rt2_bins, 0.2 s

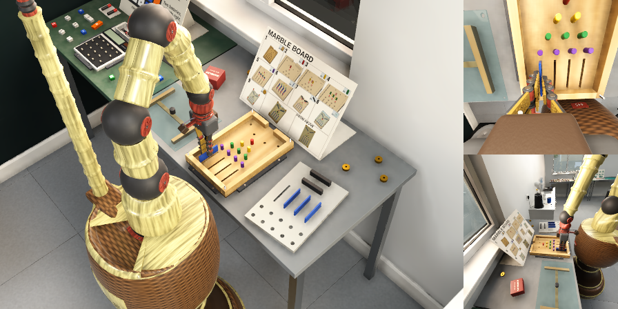R 359 137 55, 0 0 -100, -7 -100 0, 4. Camera -386 -840 1499, 42 48 -77, 71 -70 -5

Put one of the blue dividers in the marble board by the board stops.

0 128 128 126 128 128 128 255
